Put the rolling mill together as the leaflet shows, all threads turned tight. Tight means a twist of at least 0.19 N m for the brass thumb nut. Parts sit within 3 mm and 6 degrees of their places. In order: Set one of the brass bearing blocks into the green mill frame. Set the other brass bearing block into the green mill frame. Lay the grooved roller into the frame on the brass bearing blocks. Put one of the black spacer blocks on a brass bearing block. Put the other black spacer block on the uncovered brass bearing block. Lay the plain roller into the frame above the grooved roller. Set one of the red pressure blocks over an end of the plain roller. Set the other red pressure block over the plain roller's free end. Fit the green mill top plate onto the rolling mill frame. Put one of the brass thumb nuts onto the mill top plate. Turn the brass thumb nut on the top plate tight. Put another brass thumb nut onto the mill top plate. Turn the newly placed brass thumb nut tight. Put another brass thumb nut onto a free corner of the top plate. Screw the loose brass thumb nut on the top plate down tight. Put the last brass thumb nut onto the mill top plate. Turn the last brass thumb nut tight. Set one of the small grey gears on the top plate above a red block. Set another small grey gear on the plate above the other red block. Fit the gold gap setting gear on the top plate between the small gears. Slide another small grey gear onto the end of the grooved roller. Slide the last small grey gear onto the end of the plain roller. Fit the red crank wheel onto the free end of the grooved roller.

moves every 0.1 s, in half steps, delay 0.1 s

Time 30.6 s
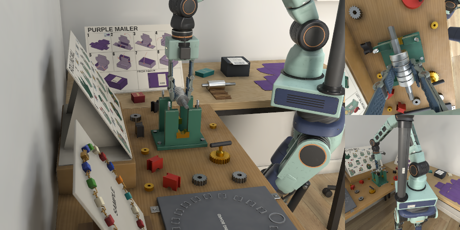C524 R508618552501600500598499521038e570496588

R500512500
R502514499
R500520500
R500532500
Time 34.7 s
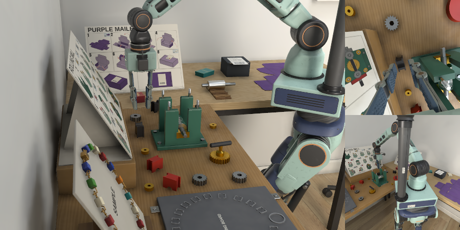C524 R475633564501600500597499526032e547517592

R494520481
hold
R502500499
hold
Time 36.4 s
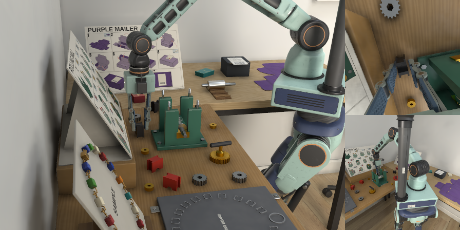C524 R475649560501600500596500527031e540527588

hold
hold
hold
hold
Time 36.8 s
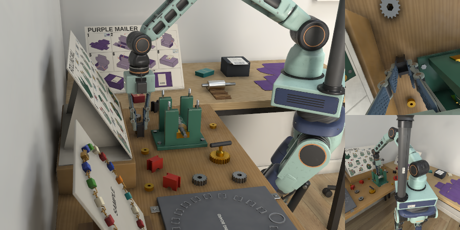C524 R475649560501600500596500527023e540527588

hold
R502482504500492500500
R505462511500482500500
R514448524500466500500
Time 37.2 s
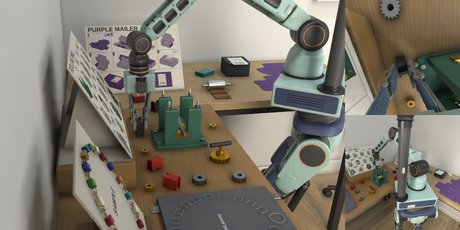C524 R475648560500600500596500529023e541526589

R521442537500452500500
R528436547500442500500
R533434549501438497500e540456555
R539436547501438497500
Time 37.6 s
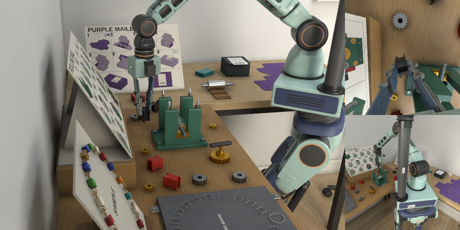C524 R479635568500600500581501559023e548516596

R544436545501438497500
R549436536499438498500
R553438524499438498500
R559446502501438497500
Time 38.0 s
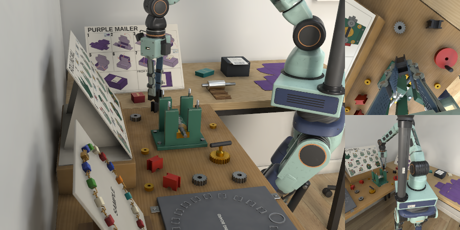C524 R488621577500600500545500589023e559506606

R562456477501440497500
R555472456502444499500
R545486445499448498500
R528498452499460498500
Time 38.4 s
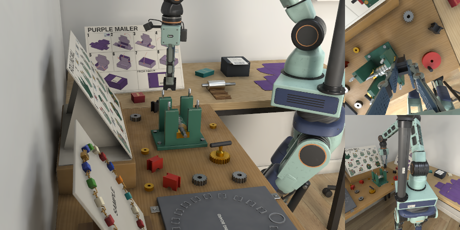C524 R501611573500600500501500600023e570497607

R516502465499472498500
R508500482500486500500
Re499504507
hold
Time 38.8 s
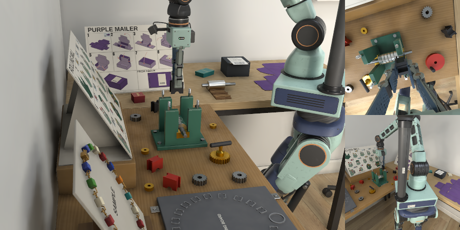C524 R505610565500600500478500598023e571497605

hold
hold
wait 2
R499502498
hold
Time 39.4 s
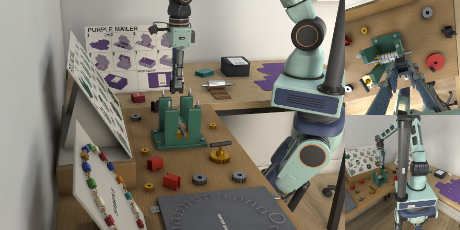C524 R505610565500600500479500598023e571497607

hold
hold
R500508500
R500518500
R500520500502500499500
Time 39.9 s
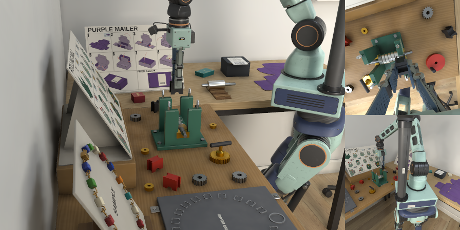C524 R505611565500600500479500598023e570498607

R500518500
R500518500
R500522500
R500532500
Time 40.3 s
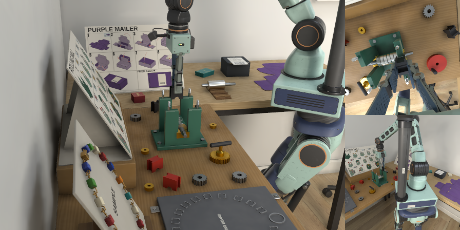C524 R505616565501600501479499598023e568499606

R500542500
R500546500
R500546500
R500542500
